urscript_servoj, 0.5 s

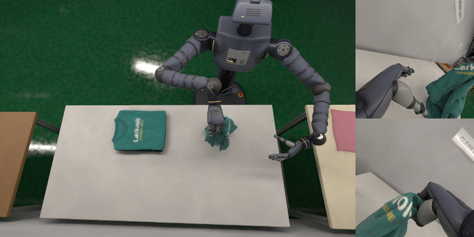R joints 94 34 -69 107 49 -77 57, 609 -60 1155, 40 11 -91, 88 23 41, 4, tips 16 26 123, 21 45 124, 4 45 124, -12 47 122, -28 88 110. L joints 49 58 -45 76 140 -55 4, 600 261 1003, -17 -95 -28, -99 17 0, 96, tips 15 12 123, 21 -106 124, 4 -106 125, -13 -107 122, -28 -104 102. Torso joints 644. Base. Camera 909 -145 2107, -32 -12 -94, -19 98 -6
servoj([1.6421, 0.5928, -1.1970, 1.8678, 0.8523, -1.3437, 0.9872]) # right
rq_move(245) # right
set_thumb([0.016, 0.026, 0.123]) # right
set_index([0.021, 0.045, 0.124]) # right
set_middle([0.004, 0.045, 0.124]) # right
set_ring([-0.012, 0.047, 0.122]) # right
set_little([-0.028, 0.088, 0.110]) # right
servoj([0.8582, 1.0134, -0.7825, 1.3273, 2.4390, -0.9561, 0.0621]) # left
rq_move(0) # left
set_thumb([0.015, 0.012, 0.123]) # left
set_index([0.021, -0.106, 0.124]) # left
set_middle([0.004, -0.106, 0.125]) # left
set_ring([-0.013, -0.107, 0.122]) # left
set_little([-0.028, -0.104, 0.102]) # left
set_torso([0.644])
set_base([0.000, 0.000, 0.0000])

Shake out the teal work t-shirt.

servoj([1.6447, 0.5877, -1.1835, 1.8589, 0.8584, -1.3493, 0.9787]) # right
rq_move(255) # right
set_thumb([0.019, 0.060, 0.109]) # right
set_index([0.018, 0.026, 0.113]) # right
set_middle([0.005, 0.036, 0.119]) # right
set_ring([-0.012, 0.048, 0.122]) # right
set_little([-0.028, 0.089, 0.110]) # right
servoj([0.8449, 1.0020, -0.7721, 1.3073, 2.4591, -0.9647, 0.0452]) # left
